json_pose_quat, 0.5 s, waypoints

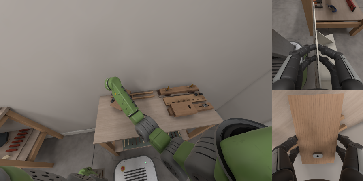R 591 28 946, 34 -11 -93, 56 82 11, 97, tips 19 -57 147, 18 56 147, -18 56 147, -18 -57 147. L -34 346 522, -70 3 -71, 6 100 -2, 0, tips 18 3 145, 18 -9 145, -18 -9 145, -18 4 145. Base. Camera 110 -12 1554, 65 -12 -75, -17 -98 0
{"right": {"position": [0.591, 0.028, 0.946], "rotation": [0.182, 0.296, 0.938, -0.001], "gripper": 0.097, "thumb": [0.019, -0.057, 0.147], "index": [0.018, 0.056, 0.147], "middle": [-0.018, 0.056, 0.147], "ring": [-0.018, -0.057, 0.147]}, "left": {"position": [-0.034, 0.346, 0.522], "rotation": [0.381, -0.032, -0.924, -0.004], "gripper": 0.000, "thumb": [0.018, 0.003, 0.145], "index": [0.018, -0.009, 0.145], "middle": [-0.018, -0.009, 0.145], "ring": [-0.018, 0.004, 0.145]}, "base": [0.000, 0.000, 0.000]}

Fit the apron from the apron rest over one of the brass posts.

{"right": {"position": [0.596, 0.016, 0.971], "rotation": [0.289, -0.135, 0.941, -0.112], "gripper": 0.082, "thumb": [0.019, -0.024, 0.145], "index": [0.018, 0.006, 0.139], "middle": [-0.018, 0.005, 0.138], "ring": [-0.018, -0.006, 0.139]}, "left": {"rotation": [0.381, -0.031, -0.924, -0.005], "thumb": [0.018, -0.023, 0.128], "index": [0.017, 0.028, 0.119], "middle": [-0.019, 0.028, 0.118], "ring": [-0.018, -0.027, 0.124]}}
